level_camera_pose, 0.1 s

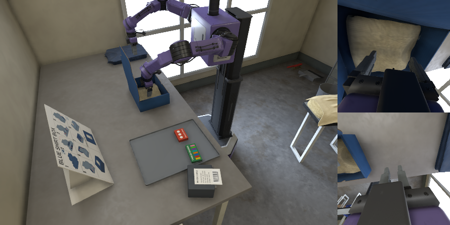R -285 697 1468, 0 100 0, -39 0 92, 24. L -187 825 1177, -15 92 37, -36 -40 84, 94. Base. Camera 894, -3 66 75, 100 5 0
R429674617500600500461500592024 L453706544485592537464460584094 B500500500

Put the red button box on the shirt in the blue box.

L455699546486593535464462585094
